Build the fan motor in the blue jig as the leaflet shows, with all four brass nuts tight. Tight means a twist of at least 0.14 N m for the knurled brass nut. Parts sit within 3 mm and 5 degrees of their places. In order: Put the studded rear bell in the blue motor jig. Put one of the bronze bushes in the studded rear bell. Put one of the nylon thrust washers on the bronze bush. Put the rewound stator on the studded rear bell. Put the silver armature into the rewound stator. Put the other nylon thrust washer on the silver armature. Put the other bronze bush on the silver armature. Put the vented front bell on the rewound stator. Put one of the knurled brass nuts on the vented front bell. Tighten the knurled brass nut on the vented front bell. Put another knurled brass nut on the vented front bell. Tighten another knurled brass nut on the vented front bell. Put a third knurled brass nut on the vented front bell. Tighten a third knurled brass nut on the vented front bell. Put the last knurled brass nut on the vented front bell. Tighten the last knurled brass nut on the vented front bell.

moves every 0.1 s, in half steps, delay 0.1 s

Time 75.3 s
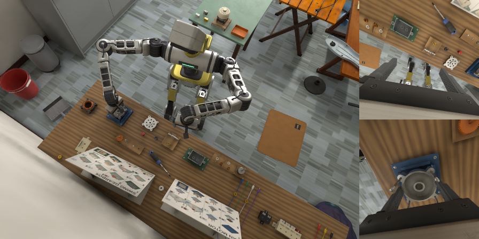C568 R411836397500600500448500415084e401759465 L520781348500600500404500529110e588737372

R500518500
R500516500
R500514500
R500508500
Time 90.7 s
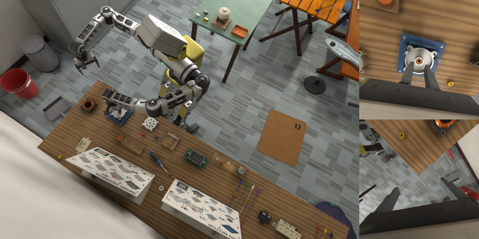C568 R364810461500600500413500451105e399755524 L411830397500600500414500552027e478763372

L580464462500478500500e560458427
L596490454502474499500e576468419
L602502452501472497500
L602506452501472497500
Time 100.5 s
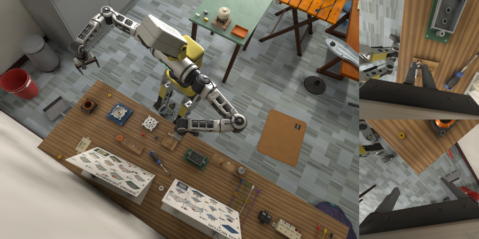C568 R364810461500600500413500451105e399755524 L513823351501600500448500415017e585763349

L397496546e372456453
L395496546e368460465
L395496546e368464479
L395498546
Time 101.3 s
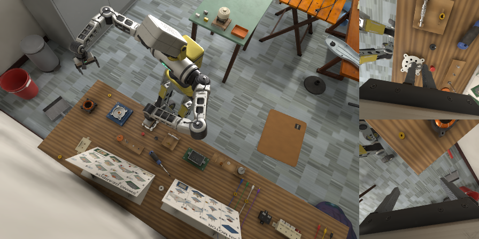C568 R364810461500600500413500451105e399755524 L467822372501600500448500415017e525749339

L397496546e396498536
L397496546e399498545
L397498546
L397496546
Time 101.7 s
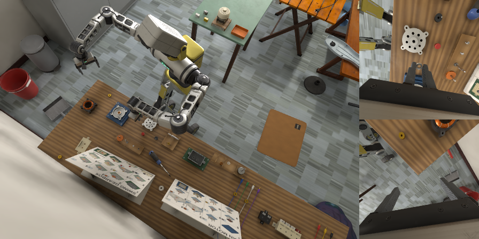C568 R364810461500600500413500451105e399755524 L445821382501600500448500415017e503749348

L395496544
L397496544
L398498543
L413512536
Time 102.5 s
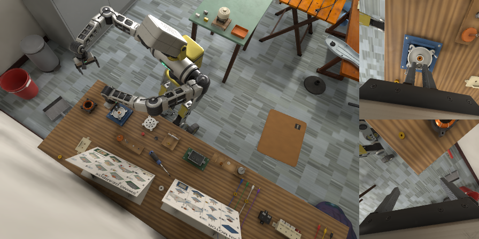C568 R364810461500600500413500451105e399755524 L412826397501600500448501415017e478759372

L499550498
L499530498
hold
hold
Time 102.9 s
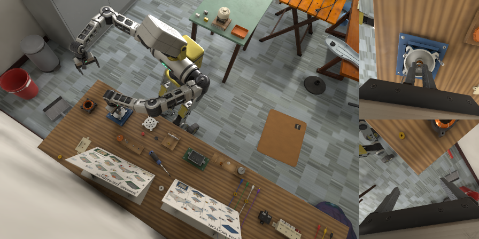C568 R364810461500600500413500451105e399755524 L411836397500600500448500415017e477765373

hold
L500506500
L502514499499500498500
L502516499
L499512498
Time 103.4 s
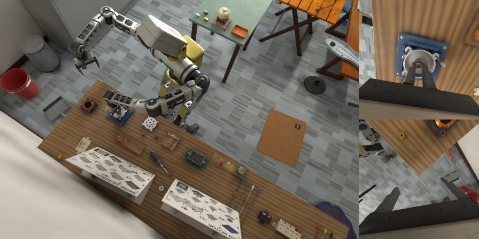C568 R364810461500600500413500451105e399755524 L411838397500600500448500415017e477765373

hold
L500502500498500501510
hold
hold
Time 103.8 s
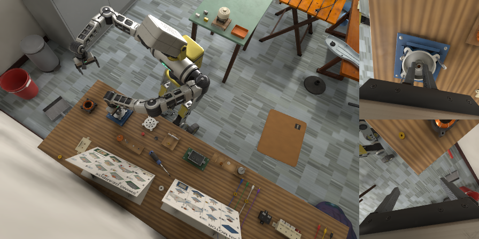C568 R364810461500600500413500451105e399755524 L411839397500600499448500415027e477766374

hold
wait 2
R497508480500494500500 L500476500
R496516457500488500500 L500448500
R491524431500480500500 L505420496
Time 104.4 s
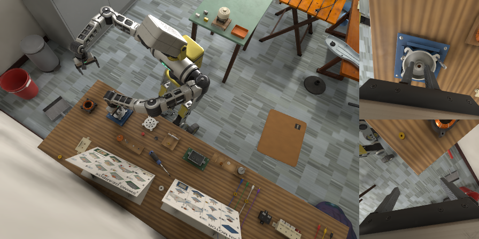C568 R363811458500600500414500448105e397754520 L411836397500600499448499415027e477763373

R489530411500474500500 L514408493502500499500
R487534401500470500500 L545426478
R489536398500470500500 L578458461e560452429
R488536396498470501500 L596480452
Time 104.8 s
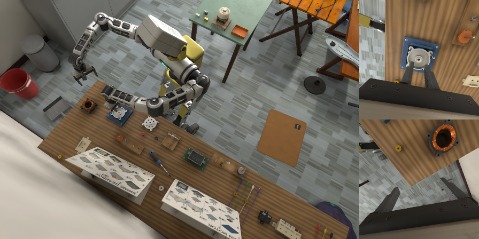C568 R361817442500600501424501435105e393753506 L415821395500600499448500415027e481755368

R489536398499470503500 L601490451
R488540403499472503500 L601494451
R488542409498474501500 L601496451
R491538429498480501500 L601496451
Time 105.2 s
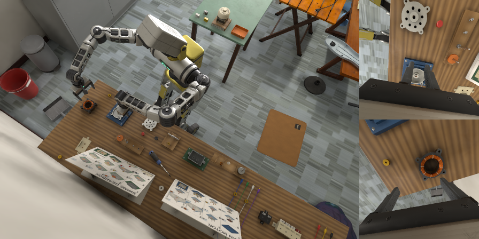C568 R359825421500600501440500420105e391756484 L436817385500600500448499415027e499748352

R493528454498486501500 L603494450
R495514479 L603494450
L601494451
R500500500501500502500 L602496452e614500476
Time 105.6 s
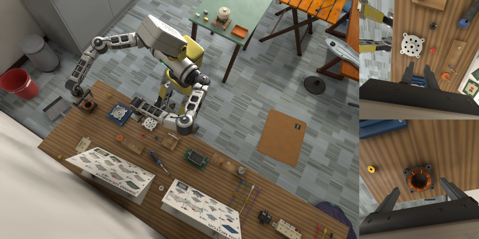C568 R358831410500600500449500414105e393761471 L458816374500600500448499415027e520747341

R500500500 L603496450e618504485
L603494450e623510494
L601494451
L601494451
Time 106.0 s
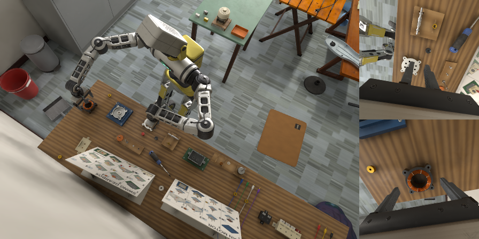C568 R358831410500600500449500414105e393761471 L482814363500600500448499415027e552749338

L601496451
L601496451
L601494451
L603494450
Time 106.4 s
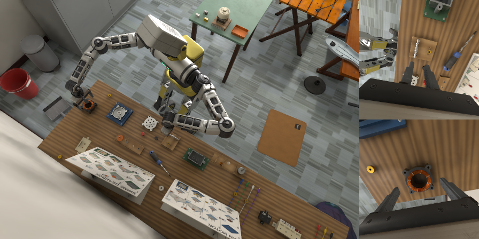C568 R358831410500600500449500414105e393761471 L501813354500600500448500415027e572755343

L603494448
L603494448
L601494451
L603494450e553552562
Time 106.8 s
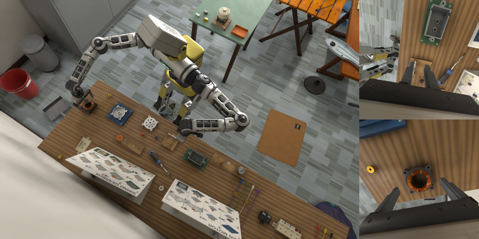C568 R358831410500600500449500414105e393761471 L522811343500600500448500415027e593766356

Re502492499 L603494450499500498497
L601496449500500500497e538528557
L603496450e535500554
L603494450e531484547
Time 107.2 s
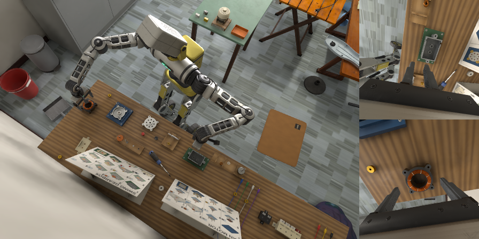C568 R358831410500600500449500414105e393760471 L544810333499600500448499415024e603775369

L603492450e523472537
L603494448e519466530
L603494448e514462523
L603492448499500498500
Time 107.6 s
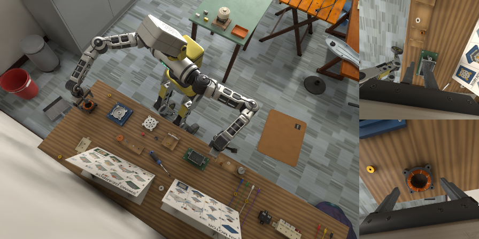C568 R358831410500600500449500414105e393760471 L568808321499600500448500415024e609768379

L603492450
L601494451
L601494451
L601494449e487496475
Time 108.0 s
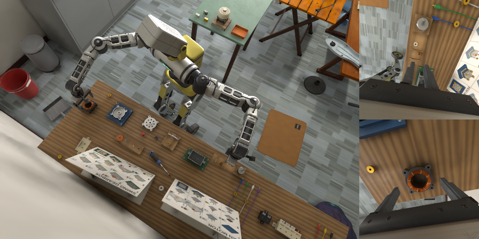C568 R358831410500600500449500414105e393760471 L587807312499600500448500415024e610766379

L597494450e485498467
L578496461e483496468
L556498472e485498475
L530498483e490498484
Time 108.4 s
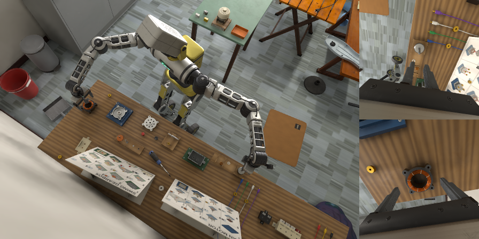C568 R358831410500600500449500414105e393760471 L606805303499600500448500415024e607765373

hold
hold
hold
R500520500
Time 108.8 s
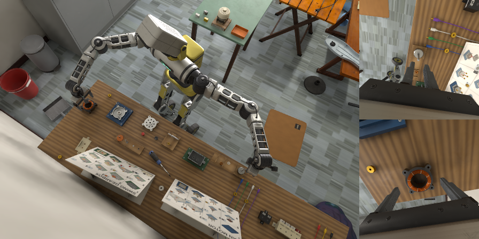C568 R358831410500600500449500414105e393760471 L610805301500600500448500415024e605765371

R498542501
R498552501
R498546501
R500536500
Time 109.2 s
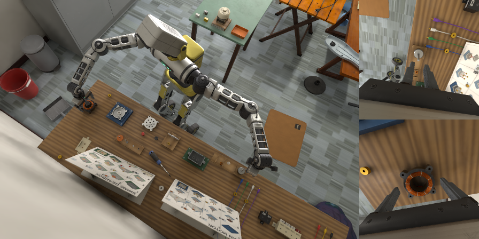C568 R357840410500600500449500414105e393765469 L610805301500600500448500415024e605765371

R500526500
R500514500
hold
hold
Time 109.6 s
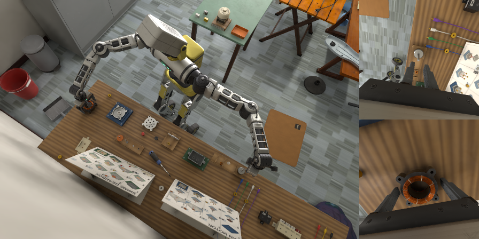C568 R357844410500600500449500414105e393767469 L610805301500600500448500415024e605765371

R500498500500498500460
R500498500500498500460
R500500500500500500460
R500500500500502500490
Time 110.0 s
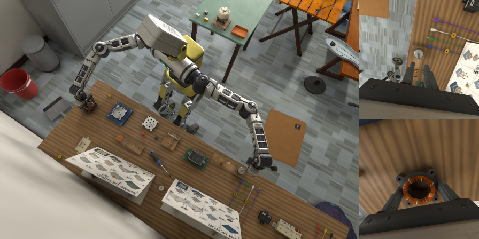C568 R357844410500600500450500414084e393767469 L610805301500600500448500415024e605765371

R500500500500500500490
R500500500500500500490
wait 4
R500476500
R502450499
R511414494
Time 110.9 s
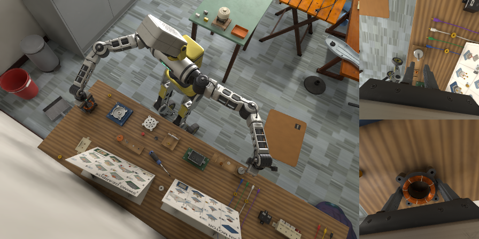C568 R358843410500600501449501414084e393767469 L610805300500600500448500415024e605765371

R523392492
R544394487
R564410484
R586436479
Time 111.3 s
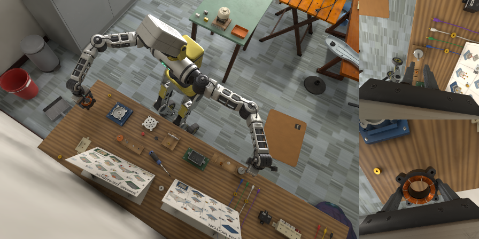C568 R362824409500600500449500414084e393756473 L610805300500600500448500415024e605765371

R597456475
R605476475499502498500e507472496
R607486474e508476487
R609494473e509482478
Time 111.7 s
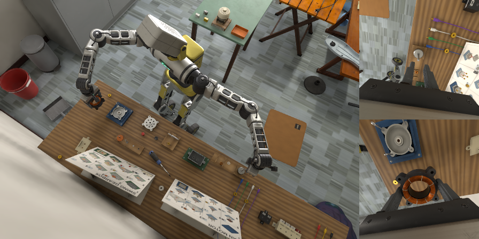C568 R385815403500600500448500414084e394748474 L610805300500600500448500415024e605765371

R607496474e511486471
R596506478e512492466
R580518481e510500467
R551532489e505512473
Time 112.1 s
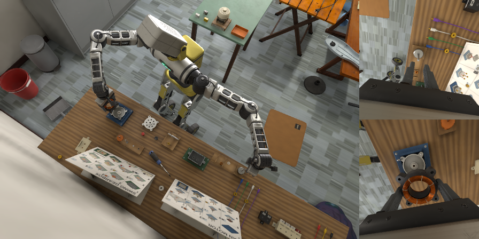C568 R406816398500600500448500414084e396746467 L610805300500600500448500415024e605765371

R523536494e501516485
R506522500e500510494
R500504500e500500500
hold
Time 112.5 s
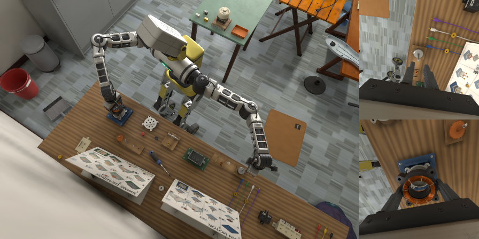C568 R411823397500600500448500414084e396749465 L610805300500600500448500415024e605765371

hold
R500500500
R498506501501500502500
R500508500
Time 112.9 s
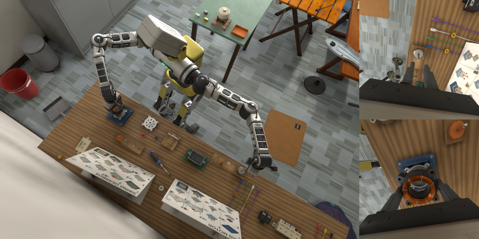C568 R411823397500600500448500414084e396749465 L610805300500600500448500415024e605765371

R500508500
R500512500
R501518502
R501524502
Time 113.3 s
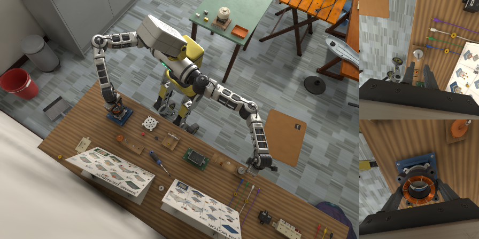C568 R411826397499600500448500414084e396750464 L610805300500600500448500415024e605765371

R500528500
R502530499
R502528499
R500522500
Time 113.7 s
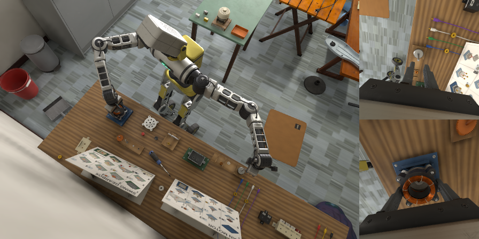C568 R411833397499600500448500414084e396754463 L610805300500600500448500415024e605765371

R500516500
hold
R501502502500500500518
hold
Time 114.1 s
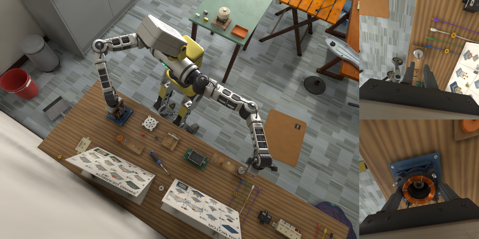C568 R411837397499600500448500414084e396756462 L610805300500600500448500415024e605765371

hold
hold
hold
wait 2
R500478500 L497518503
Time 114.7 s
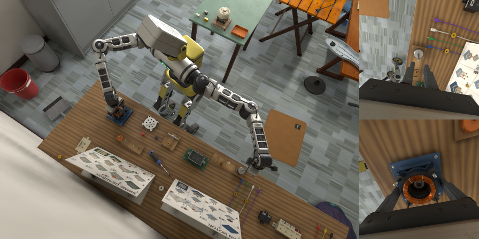C568 R411837397499600500448500414102e396756463 L610805301500600500448500415024e605765371

R500452500 L495538504
R498424507 L496544506
R496412520e498452532 L498538505
R488430553e492458558 L497522503
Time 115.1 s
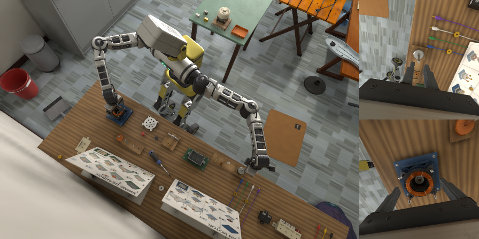C568 R411828398499600500448500414102e396752465 L609811301500600500448500415024e606766373

R482460584e485474585 L498508501
R477480601
R477486605
R479488605
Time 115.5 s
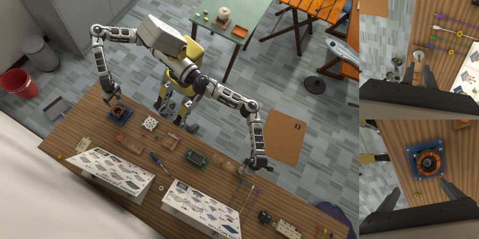C568 R407817413499600500448499414102e393745482 L609814302500600500448500415024e607766373

R479488605
R477488605
R477488605
R477488605
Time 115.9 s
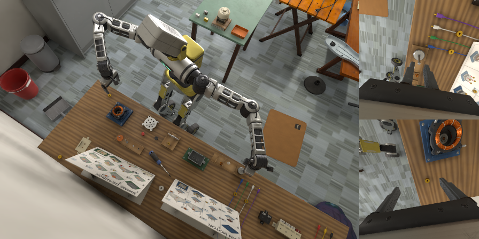C568 R403814435499600500448499414102e394748506 L609814302500600500448500415024e607766373

R479488605502500499503
R478488603
R479488598
R483490580
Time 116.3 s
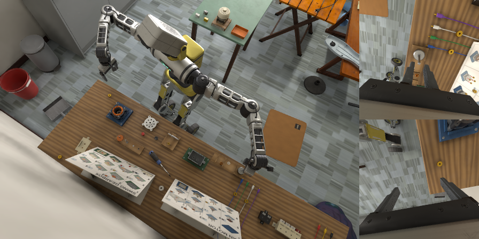C568 R398812457500600500448500414105e402757530 L609814302500600500448500415024e607766373

R486494558502500499500
R491498529
hold
hold
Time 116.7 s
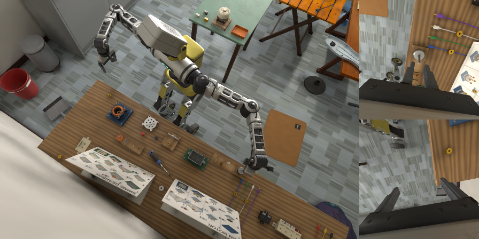C568 R395810470500600500448500414105e410764540 L609814302500600500448500415024e607766373

R500500500
L500504500
L500522500
L500542500
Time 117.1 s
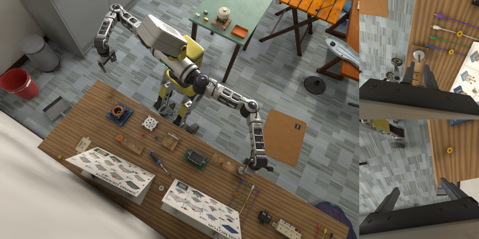C568 R395810470500600500448500414105e409764540 L609814302500600500448500415024e607766373

L500550500
L502548499
L500538500
L500526500
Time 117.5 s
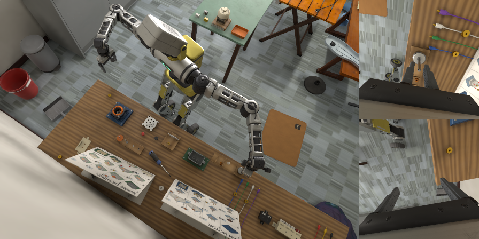C568 R395810470500600500448500414105e409764540 L609824302500600500448500415024e607766374

L500514500
hold
hold
L500498500500500500476
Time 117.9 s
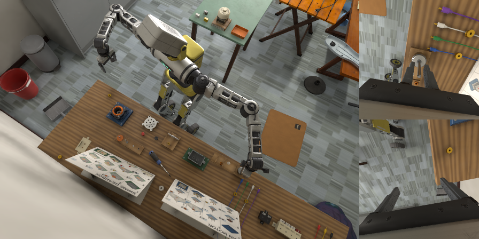C568 R395810470500600500448500414105e409764540 L609828302500600500448500415024e607767373

hold
L500500500
hold
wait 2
L500476500e501502504
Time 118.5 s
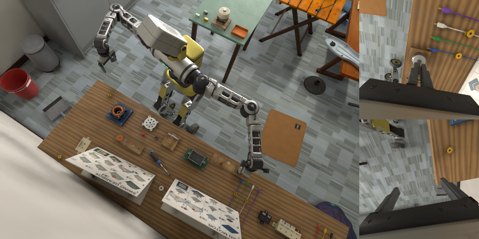C568 R395810470500600500448500414105e409764540 L609828302500600500448500415008e607767373

L496448501e502504506
L480422509
L460410520
L435426533
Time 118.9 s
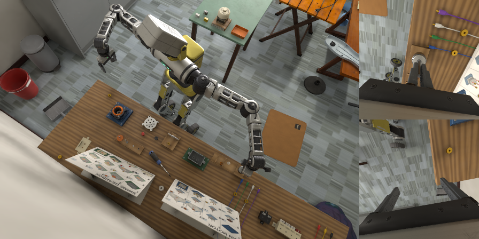C568 R395810470500600500448500414105e409764540 L606816303500600500448500415008e608766375

L413454542
L402478546e509506520
L399490549e507508514
L397494550e502508506
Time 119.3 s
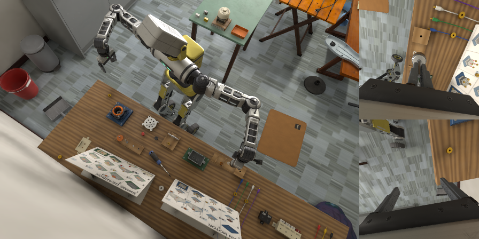C568 R395810470500600500448500414105e409764540 L588807311501600500448500415008e610766379

L395496551e499502498
L395496551e494500487
L395496551e491498480
L397496550e487500473
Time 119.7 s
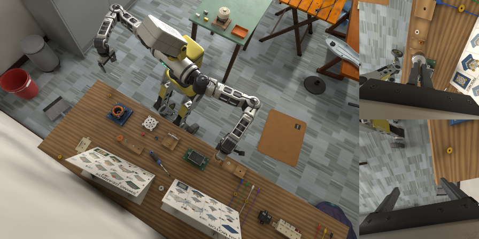C568 R395810470500600500448500414105e409764540 L569807321501600500448500415008e609767379

L397498550e481500464
L395496551e473496452
L395496551e464494445
L397496550
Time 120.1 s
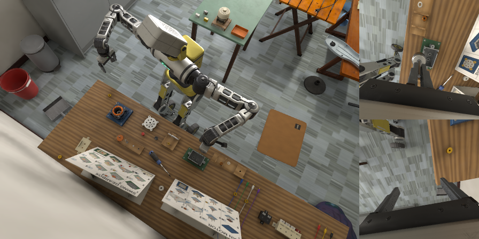C568 R395810470500600500448500414105e409764540 L547806331501600500448500415008e605766371

L397496550
L397496550
L397496550
L397496550
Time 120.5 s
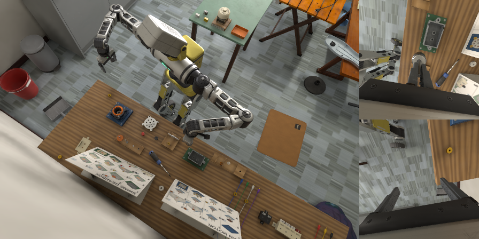C568 R395810470500600500448500414105e409764540 L525805342500600500448500415008e594764357

L397496550
L399494549e393488441
L399494549e386484450
L399494549e379484461
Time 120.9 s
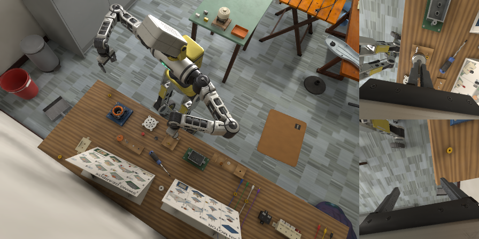C568 R395810470500600500448500414105e409764540 L503805352500600500448500415008e573763343

L399496549e378486472
L399496549e376488483
L399496549e378486495
L399496549
